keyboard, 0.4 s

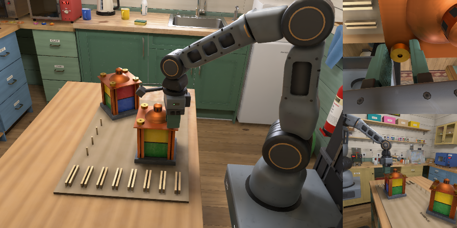R 27 471 739, 0 100 0, -11 0 99, 28. Base. Camera 649, 3 52 86, 100 -5 0

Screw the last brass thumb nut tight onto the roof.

> q50
